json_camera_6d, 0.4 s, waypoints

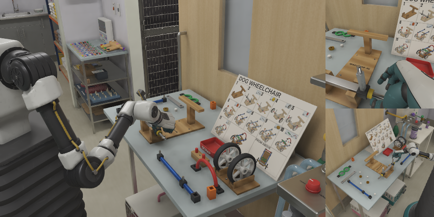R -8 85 1328, -19 56 80, 91 -21 37, 20, tips 15 23 124, 15 71 126, 6 44 74, -10 41 66, -21 39 59. Base. Camera 734, -5 -91 -42
{"arm": {"position": [-0.008, 0.085, 1.328], "rotation": [-0.378, -0.798, 0.469, 0.906, -0.214, 0.366], "gripper": 0.020, "thumb": [0.015, 0.023, 0.124], "index": [0.015, 0.071, 0.126], "middle": [0.006, 0.044, 0.074], "ring": [-0.010, 0.041, 0.066], "little": [-0.021, 0.039, 0.059]}, "base": [0.000, 0.000, 0.000]}

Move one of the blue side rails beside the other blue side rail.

{"arm": {"position": [-0.008, 0.080, 1.324], "rotation": [-0.378, -0.798, 0.469, 0.905, -0.213, 0.368], "gripper": 0.020, "thumb": [0.015, 0.022, 0.124], "index": [0.015, 0.071, 0.126], "middle": [0.006, 0.044, 0.075], "ring": [-0.010, 0.040, 0.066], "little": [-0.022, 0.039, 0.059]}, "base": [0.000, 0.000, 0.000]}
